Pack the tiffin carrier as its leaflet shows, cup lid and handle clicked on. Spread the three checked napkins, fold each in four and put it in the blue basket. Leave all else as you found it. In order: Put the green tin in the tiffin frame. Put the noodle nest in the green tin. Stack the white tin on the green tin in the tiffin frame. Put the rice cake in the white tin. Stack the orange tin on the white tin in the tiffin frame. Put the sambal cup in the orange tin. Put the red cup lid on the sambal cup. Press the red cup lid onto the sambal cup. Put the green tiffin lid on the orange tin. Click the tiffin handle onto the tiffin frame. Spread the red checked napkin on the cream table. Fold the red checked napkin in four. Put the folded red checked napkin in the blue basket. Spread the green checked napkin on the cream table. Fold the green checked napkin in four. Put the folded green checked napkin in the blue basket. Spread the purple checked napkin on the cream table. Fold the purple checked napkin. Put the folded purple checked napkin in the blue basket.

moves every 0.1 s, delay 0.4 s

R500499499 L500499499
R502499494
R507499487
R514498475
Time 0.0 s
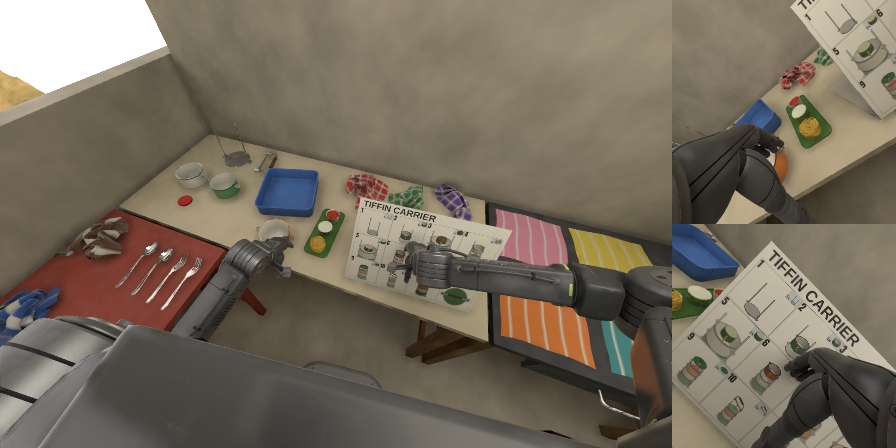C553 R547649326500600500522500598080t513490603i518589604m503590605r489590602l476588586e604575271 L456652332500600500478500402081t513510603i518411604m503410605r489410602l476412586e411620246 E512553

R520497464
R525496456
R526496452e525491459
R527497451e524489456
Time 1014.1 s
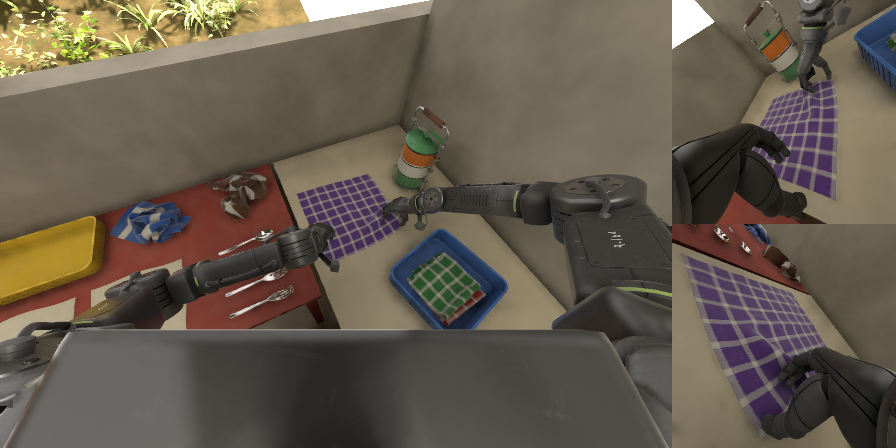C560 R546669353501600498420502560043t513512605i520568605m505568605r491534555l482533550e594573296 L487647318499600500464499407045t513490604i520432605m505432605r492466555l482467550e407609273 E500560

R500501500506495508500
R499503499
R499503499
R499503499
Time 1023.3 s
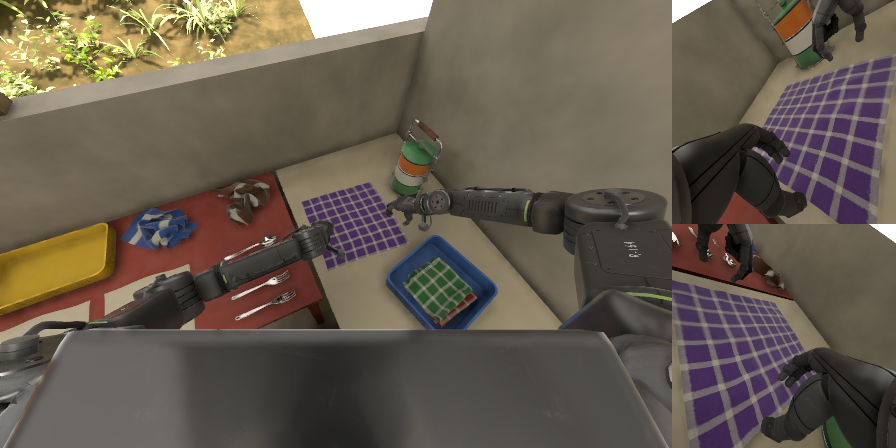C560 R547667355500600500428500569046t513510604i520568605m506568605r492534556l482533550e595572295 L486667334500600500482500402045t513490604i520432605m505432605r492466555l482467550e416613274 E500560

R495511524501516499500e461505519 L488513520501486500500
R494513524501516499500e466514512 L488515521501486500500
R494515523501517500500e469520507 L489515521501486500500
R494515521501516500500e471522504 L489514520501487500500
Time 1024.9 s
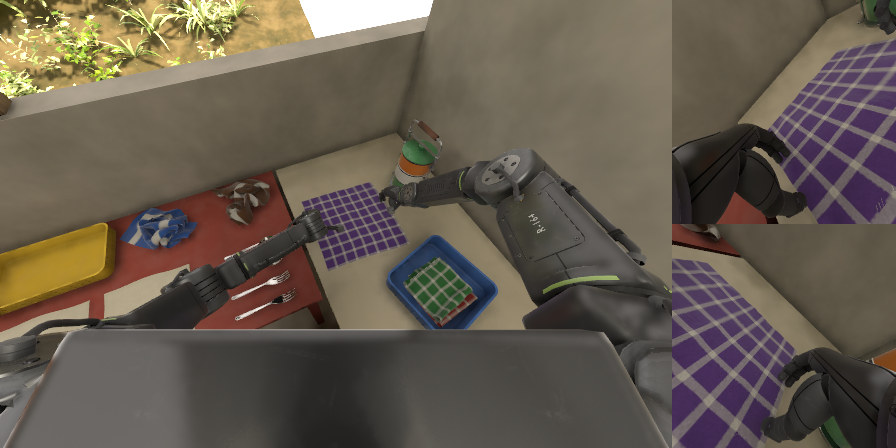C560 R543675373500600501462499593046t513510604i520568605m506568605r492534556l482533550e569572309 L478675349501600500517500401045t513490604i520432605m505432605r492466555l482467550e426614277 E500560

R501510500500498500500 L501510500
R501511499500498500500 L502510500
R501510499500498500500 L502511500501500501500
R502509499501498500500 L502510499
R502506499 L501507499
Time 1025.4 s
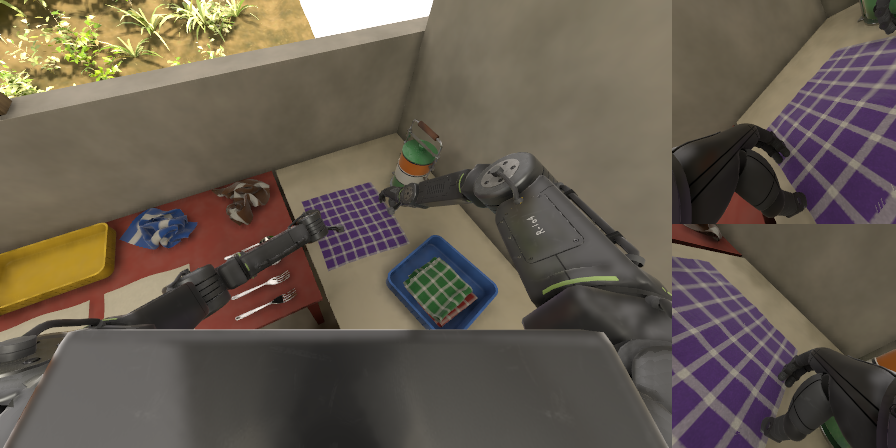C560 R543677373500600501461499592046t513510604i520568605m506568605r492534556l482533550e569575308 L479677350500600500517500401045t513490604i520432605m505432605r492466555l482467550e427615277 E500560

L500503499
R500500499
R499499499500500500500
hold
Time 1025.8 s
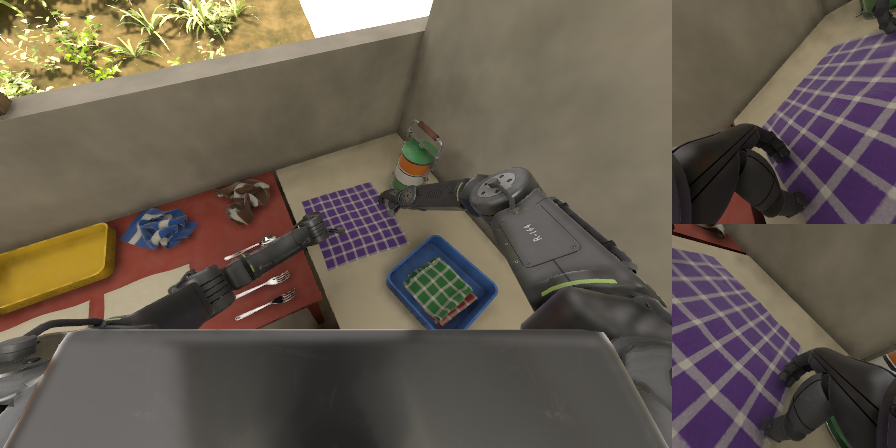C560 R544681373500600501459499591046t513510604i520568605m506568605r492534556l482533550e569581306 L479681350500600501517501401045t513490604i520432605m505432605r492466555l482467550e429615277 E500560

hold
R500500498 L500500499
R500502498 L500503499
R500504498 L500504499
R499504499 L500505499
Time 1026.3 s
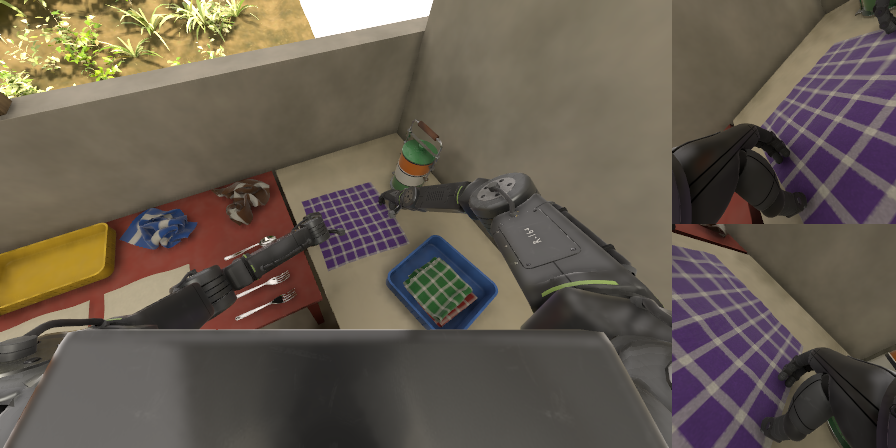C560 R544681373500600501459499591046t513510604i520568605m506568605r492534556l482533550e569581305 L479681350500600501517501401045t513490604i520432605m505432605r492466555l482467550e429615277 E500560

L499504499
R499503499
R499502499
Lt500501500
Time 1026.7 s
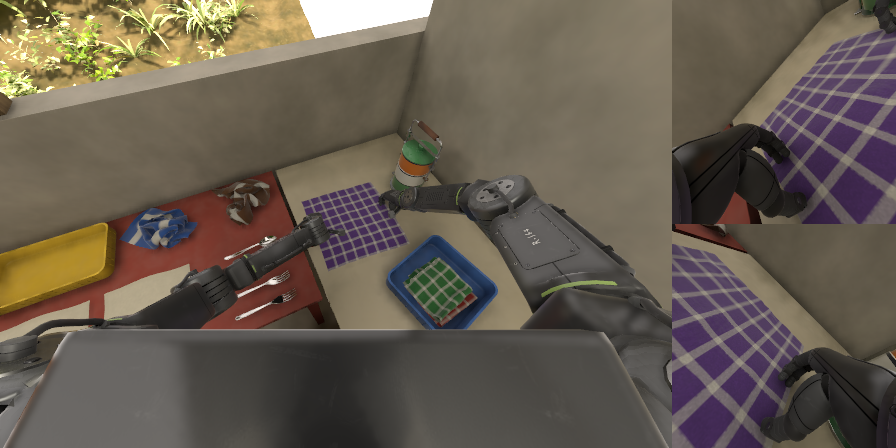C560 R544682374500600501459499591046t513509604i520568605m506568605r492534556l482533550e569583305 L479682350500600501517501401045t513489604i520432605m505431605r492466555l482467550e430615277 E500560

L499503499t500501501
Rt500502500
Rm499501500
Rt499502501 L499503499t500502501m500499501
hold
Rt499503501m500501501
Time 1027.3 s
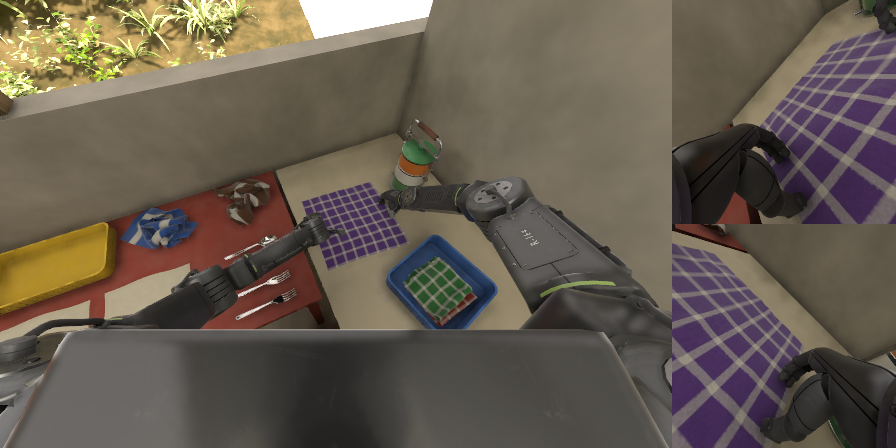C560 R544682374500600501459499591046t513509604i520568605m505568605r492534556l482533550e569583306 L479682351500600500517501401045t513489605i520432605m505432605r492466555l482467550e430615278 E500560

hold
Rm501500500 Lt499502499m501499500
Rt500504499i500498500m500498499
Rt500510499i500495500m500495499r500500498l500500498
R499502498500500500500t501516497i499491499m500492498 Lt499502500
R499502498499500500500t501514498m500494499r500500497l501500498 L500502499499500500500t499502500
Rt500508499i500495500m500496500l501500498
Rm500497501r500500498
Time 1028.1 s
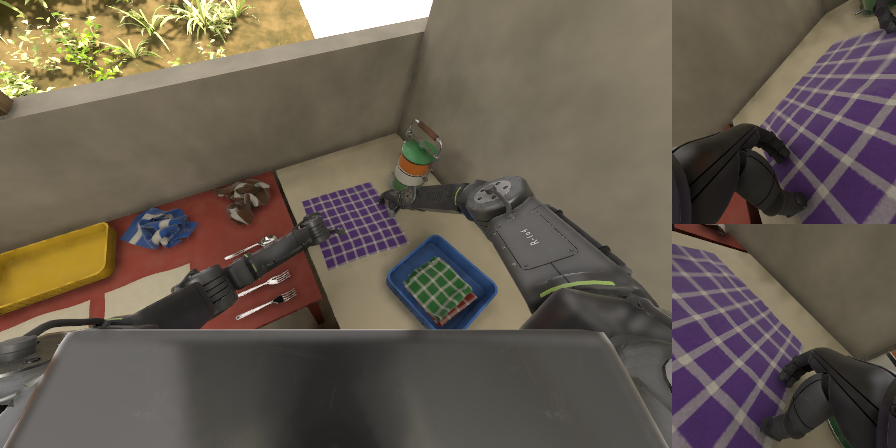C560 R544682374500600500459500591044t513510605i520567605m505567605r492534555l482533550e569583306 L479682351500600501517501402046t513490604i520432605m506432605r492466555l482467550e430615278 E500560

Rt499498501m500498501r500500498l500500498 Lm500498501
Rr500500498
Rt500490501i500507500m500508500r500500502l500500502 L499503499
R500499499500500500500t500488501i500511501m500512501 L500500500500500500500m500498501
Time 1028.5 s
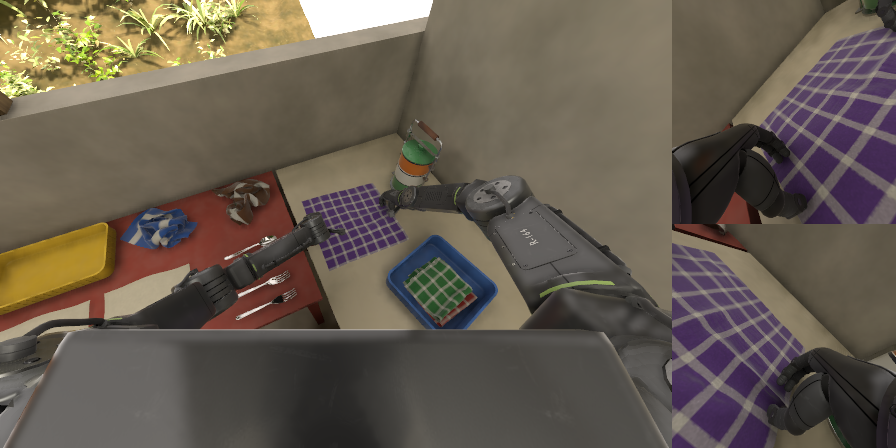C560 R544682374500600500459500591025t513523603i519560605m505560604r492534552l483533547e568583305 L479682350500600500517500402047t512491604i520432605m506432605r492466555l482467550e430615277 E500560

Rt500487501i501513501m500512501
Rt500489500i501510500m500509500r500500502l500500502 Lt500500501
Rt500496500 Lt501499500
Rt500499500 L499500499
Rt500502500i500497500m500501501
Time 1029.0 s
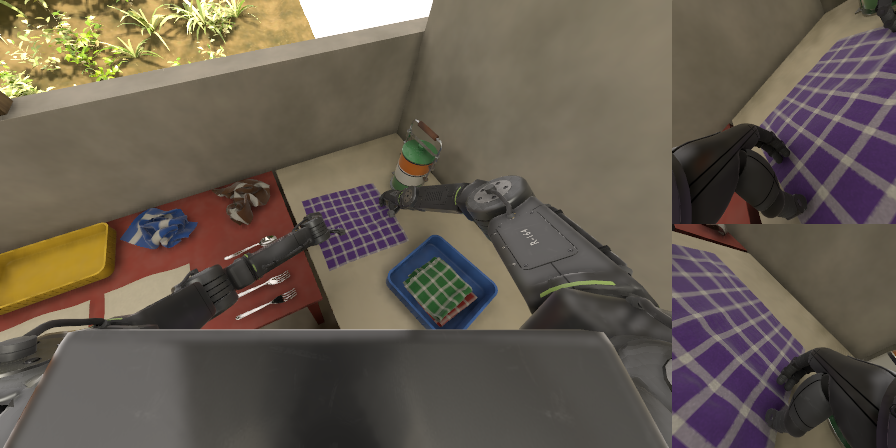C560 R544682374500600500459500591041t513514604i520567605m505567605r492534553l482533548e569582306 L479682351499600500517500402047t512491604i520432605m505432605r492466555l482467550e430615278 E500560

Ri500495500 Lt500499500
R499501499t500502500m501499501 L499502499
R499502499m501498500 L499503499
R499503498 Lm499499500
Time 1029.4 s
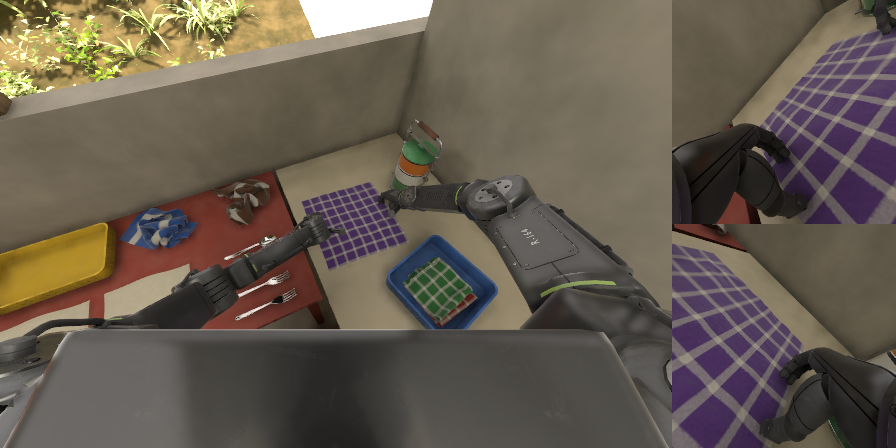C560 R544682374500600500459500591053t513508605i520574605m505573605r492534555l482533550e569582305 L479681350500600500517500402047t513490604i520432605m505431605r492466555l482467550e430615277 E500560

Rm500498500 L499503499
R499502498t500501500m500497501
hold
Rm500497501
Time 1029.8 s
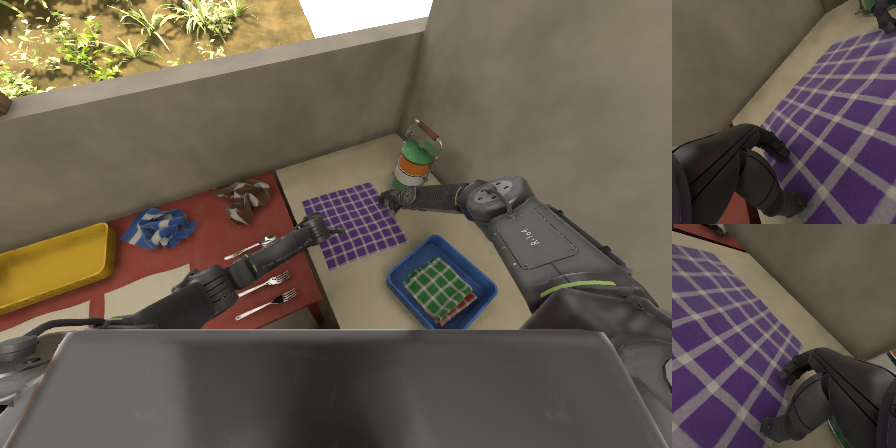C560 R544682374500600500460500591048t513509604i520569605m506572605r492534555l482533550e568583305 L479682351500600501517501402046t513490604i520432605m506431605r492466555l482467550e430615278 E500560

Rm500497500
Rt500502500m500497500
hold
Rt501502500m499497500 Lm500500501
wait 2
Rm500499501 Lt499500500
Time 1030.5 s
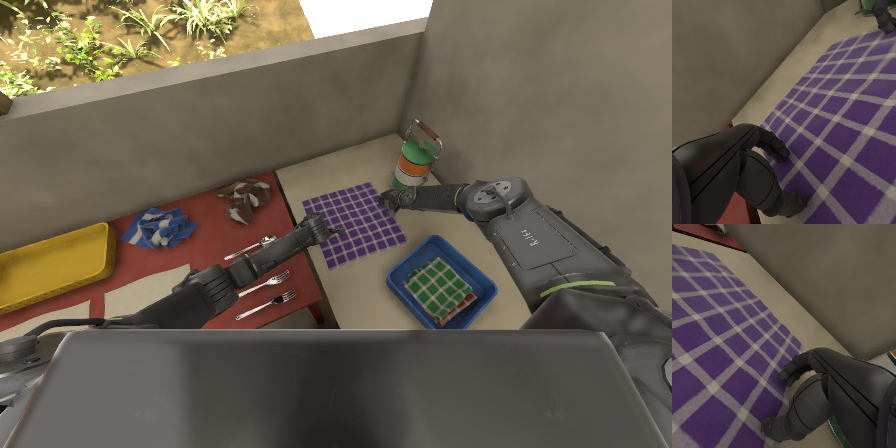C560 R544682374500600500459500591046t512510604i520569605m505568605r492534555l482533550e568583306 L479682351500600500517500402046t513490604i520432605m505431605r492466555l482467550e430615278 E500560

Lm501500501
Rm500500501
Rt501502500i500499500m500498500 Lt500499500i500501500m500501501
R499503498t500505500i499498500 Lt500496500i500502500m500502500
Rt501512499i499494500m500495499r499500499l500500499 Lt501488499i500506500m500505499r500500498l500500498
Rt501519497i499491499m500492498r500500497l500500498 L500502499t501481497i499509499m500509498
R500502499t502519497i499491499m500491498 Lt501481497i499509499m500509498r500500497
Rt501514497i500491499m500492499l501500498 Lt501486497i499509499m500508499l500500498
Rt500506499r500500498l501501498 L500502499t500494499m500506500r500500498
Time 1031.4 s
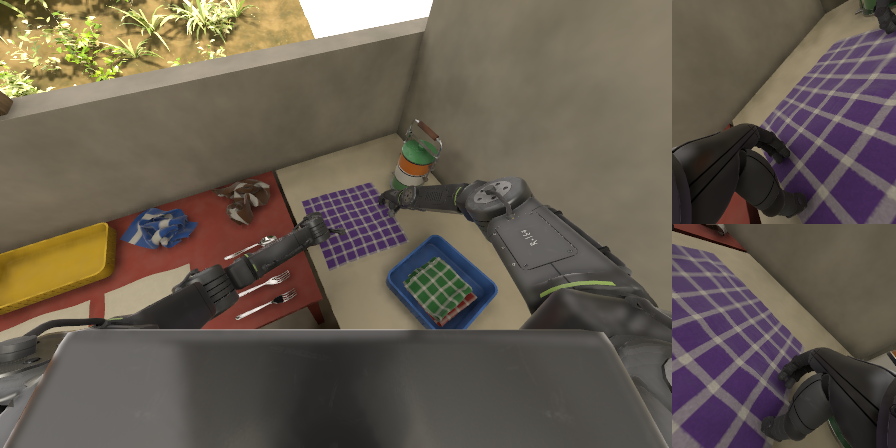C560 R544682374500600500459500591037t513515604i520566605m505564605r492534554l482533549e568583306 L479682351500600500517500402039t513486604i520435605m505434605r492466554l482467549e430615278 E500560

R500502497t499500501r500500498 Li500505500r500500498l501500498
Rt499497502m500498501r500500498l500500498 Lt500501501r500500498l501499498
Rt500496502m500499501r500500498l500500498 L499502498t500503501r500500498
Rt500498501i500498501 Lr500500498l500500498
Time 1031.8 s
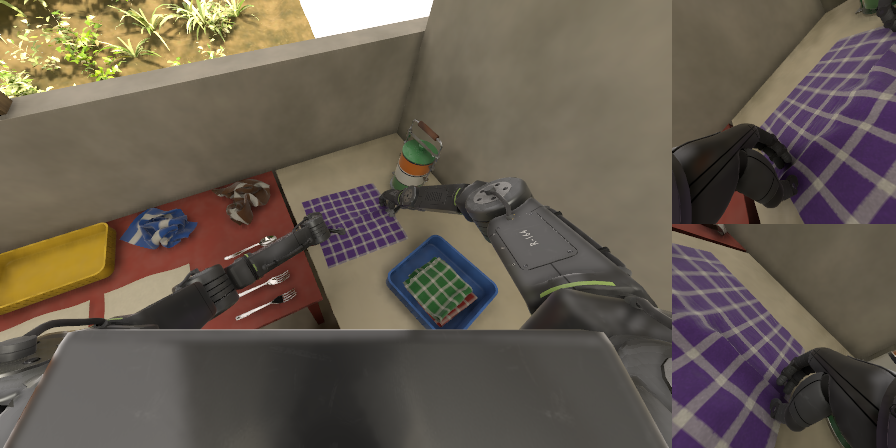C560 R544682374500600500459500591012t514531601i520558604m505555603r492534551l483534547e569583305 L479682351500600500517501402013t514469601i519444604m505444604r492466552l482467547e430615277 E500560

Rt500504499i500495500m500497499r499501499l500501499 Lt500497500i500504500m500503500r500499498l500500499
Rt501507498i499494500m500495499r499501499l500501499 Lt500493499m500504500l500500499
Rt501511496i499492498m500493498 L500503499t501490497i500506499m499506499l500499499
Rt501509497i499493499m500494499r500501499 Lt501490497i500506499m499506499r499499499
Rt500507498r500501499l500500499 L500502499i500506499m500505499
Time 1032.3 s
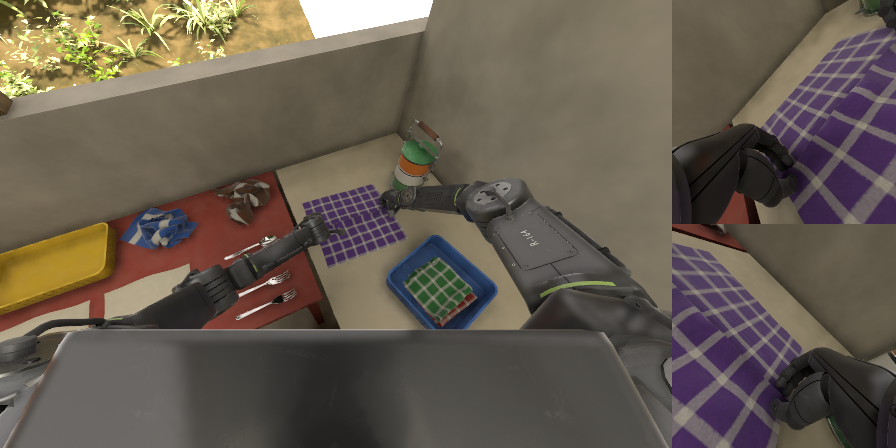C560 R544682374500600500460499591013t513529603i520556604m505554604r492534549l482534544e568583305 L479682351500600501517501402013t514471602i519446604m505445604r492466549l482466545e430615277 E500560

Ri500495499m500497499r500501499 Lm500504499r500499499
R500502498t500507498i500494499m500496499r500501499 Lt500493498i499505499m500504499r500499499l500500499
Rt500508497m500495498 Li499506498m500505498
Ri499494498 Lt500492497
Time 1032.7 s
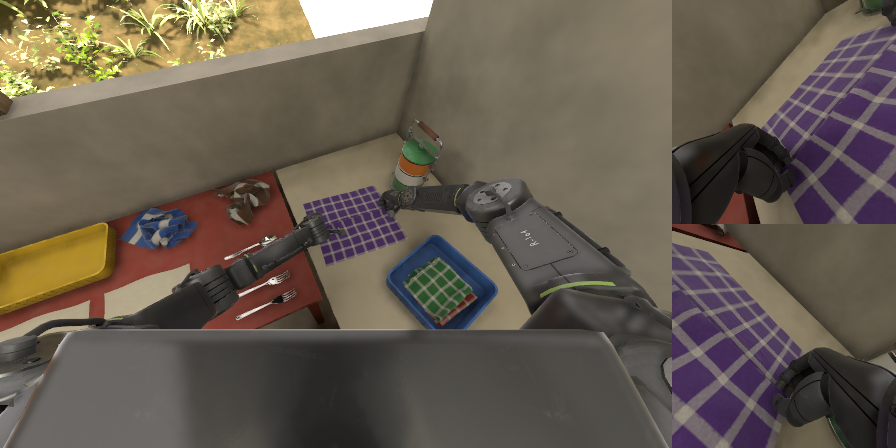C560 R544682374500600500459500591000t514536601i519550604m505547603r492535548l482535544e568584305 L479682351500600501517501402000t514463601i519451604m505451603r491465548l482465544e430615278 E500560

Rt500509497i499493498m500495498 Li499507498m500505498
Lt500492497
hold
Rt500510496i499493498m499494498 Lt500491497
Li499507498m500505498
hold
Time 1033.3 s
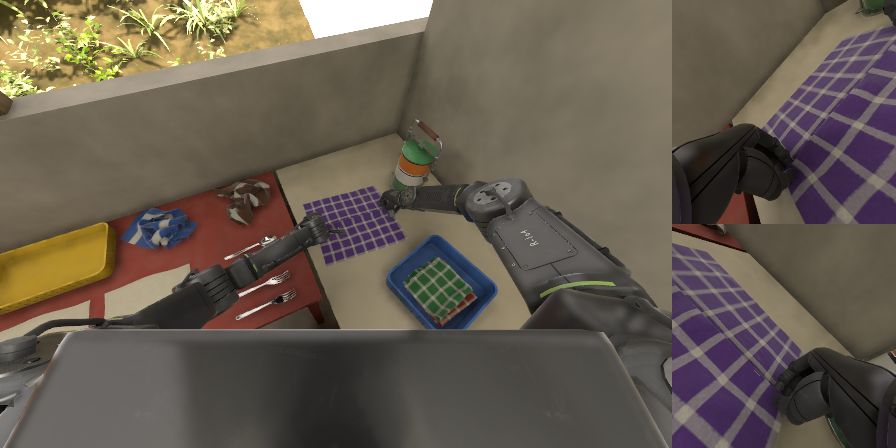C560 R544682374500600500460500591000t514536602i520549605m505546604r492536547l482535543e568584305 L479682351500600501517501402000t514463602i519451604m505453604r491464547l482465543e430615278 E500560

Ri499492498 Lt500491496m500506497
Lt500490496i499508497
hold
Rt500511496i499492497m500495498
hold
R499500498 L500500499
R499496498499499499500t500512495m500494497 L500496499
R499492499i498492497 L500493499
R500489499500498499500 L500489499
R500486499500498500500 L499487499500500499500
R499484498500497500500 L499484499500500498500
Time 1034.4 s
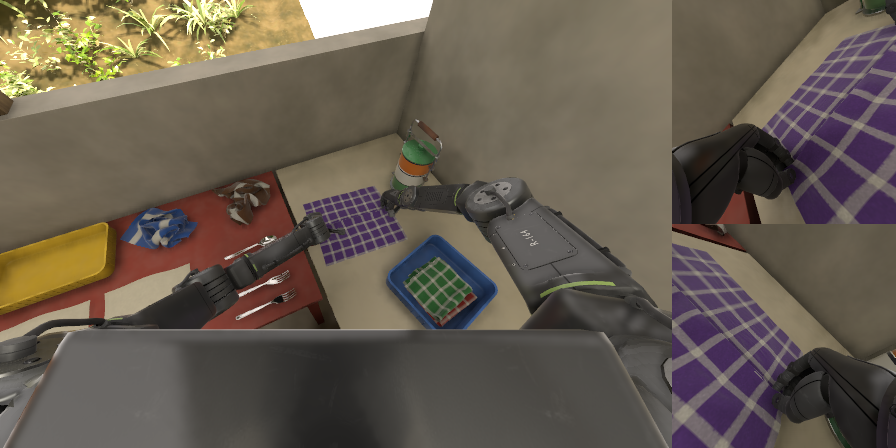C560 R544681374500600500459500591000t514537602i520547605m505544604r492536547l482535543e568583306 L479681351500600500517500402000t515463602i520452605m506453604r491464547l482465543e430615278 E500560

R499483499500497500500 L499483499500500497500
R499482500500497500500 L499483500500499497500
R499483500500497500500 L499484501500499497500
R499483500500497500500 L499484501500499497500
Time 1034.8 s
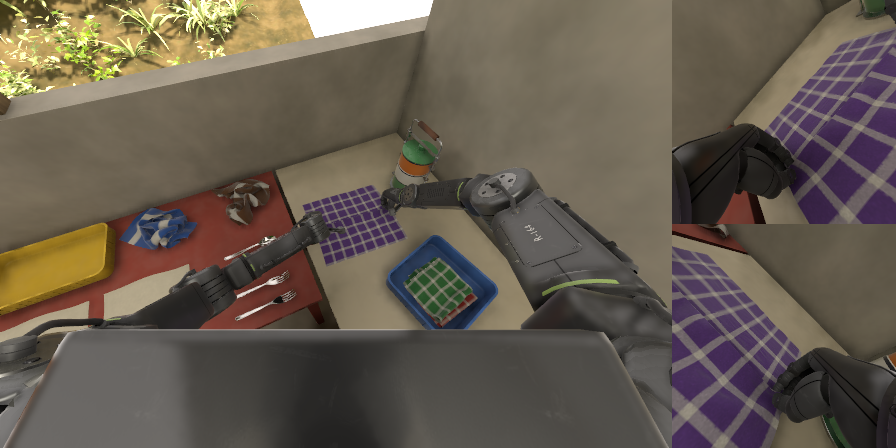C560 R544678373500600500458500591000t514537602i519547605m505544604r492536547l482535543e570578307 L479678350500600500517500402000t515463602i520452605m506453604r491464547l482465543e428615277 E500560

R499487499 L499488500
hold
hold
L499499499
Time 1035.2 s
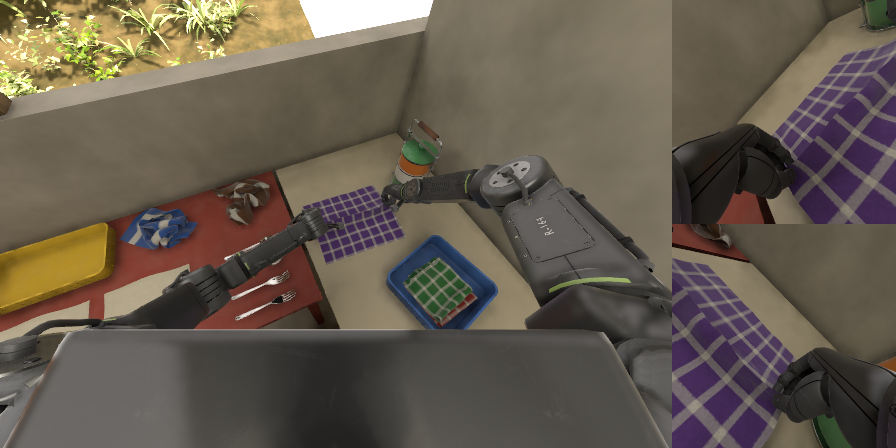C560 R544673374500600500454500589000t514537602i519547605m505544604r492536547l482535543e572572308 L479673351503600500518499402000t515463602i520452605m506453604r491464547l482465543e426615277 E500560

hold
hold
hold
R498492501500499500500 L498493501501499498500
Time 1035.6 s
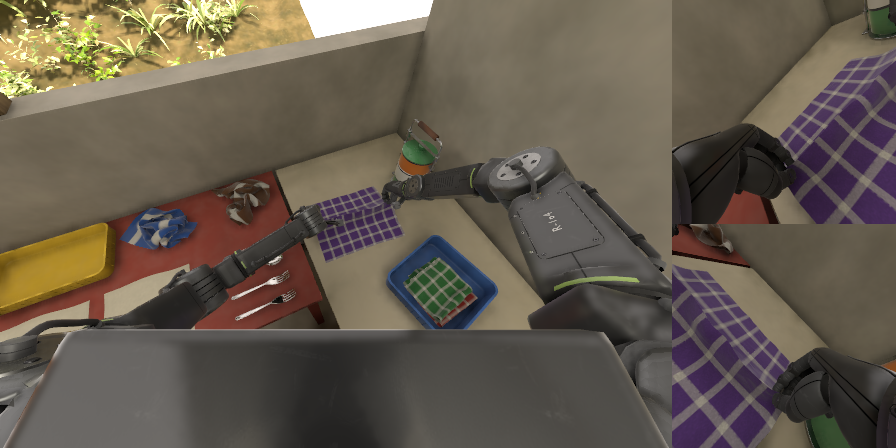C560 R543671374500600500453500588000t514537602i519547605m505544604r492536547l482535543e573570308 L479671351505600500518499402000t515463602i520452605m506453604r491464547l482465543e425614277 E500560

R496485503500498500500 L496486503502499496500
R495480505500497500500 L495481505502498495500
R494478505500496500500 L494479505502498495500
R495478505500496500500e505490500 L494478505501498495500
R495478505500496500500e505491500 L494478505501498494500
R495478505500497500500e506492499 L494478505502498494500
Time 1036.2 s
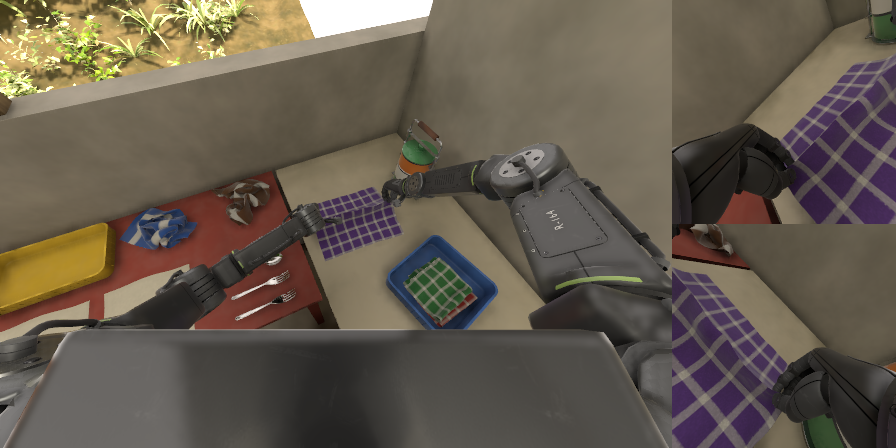C560 R543667375500600500452500588000t514537602i519547605m505544604r492536547l482535543e573568309 L478667352508600501520500402000t515463602i520452605m506453604r491464547l482465543e423614276 E500560

R495478505500497500500 L494479505502498494500
R495477505500497500500 L494479505502498495500
R494478504500496501500 L494479505502498495500
R494478505e506496498 L494479505502498495500
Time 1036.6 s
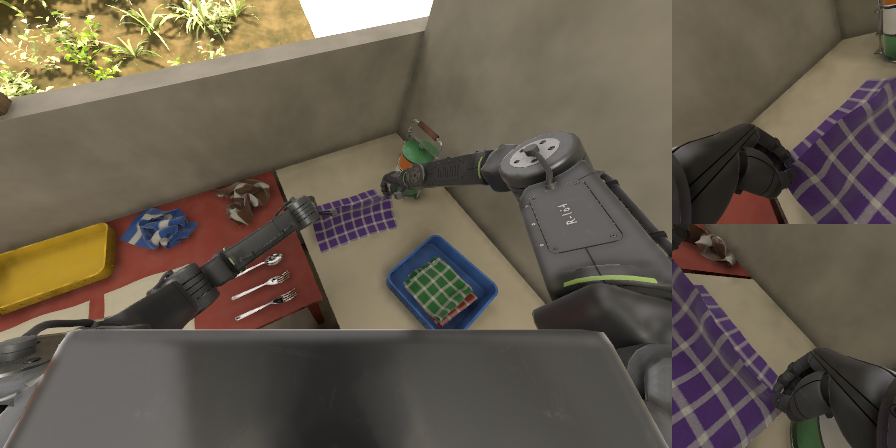C560 R541660377500600499448501585000t514537602i519547605m505544604r492536547l482535543e575564309 L477660354514599503522500402000t515463602i520452605m506453604r491464547l482465543e420613277 E500560

R495479505e506496497 L494479505502499494500
R496479505e504495499 L495479505501499494500
R495478504e504494499 L495479505501499494500
R494478504e504496499 L494479505501498494500
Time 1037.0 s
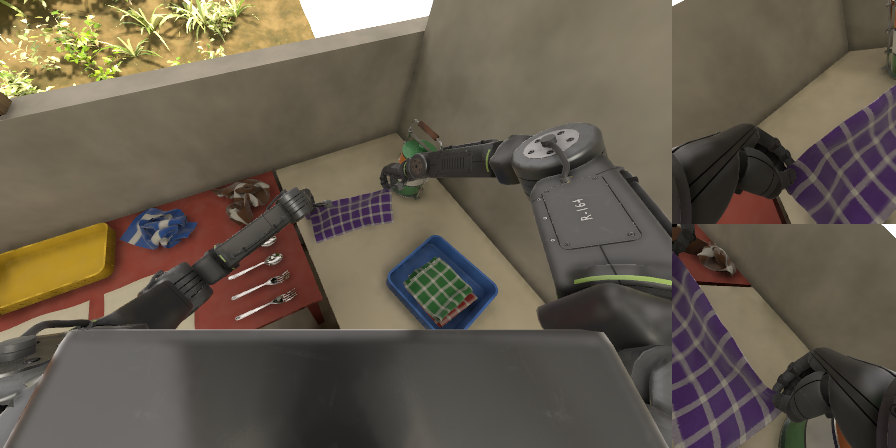C560 R539653379500600500445500583000t514537602i519547605m505544604r492536547l482535543e577561309 L475653356520598506524501403000t515463602i520452605m506453604r491464547l482465543e417612277 E500560

R495478504e503496500 L494479505502498494500
R495478505e502494499 L494479505502498494500
R495479504e500494501 L495480504502499495500
R496485502e499495501 L496486503501499496500
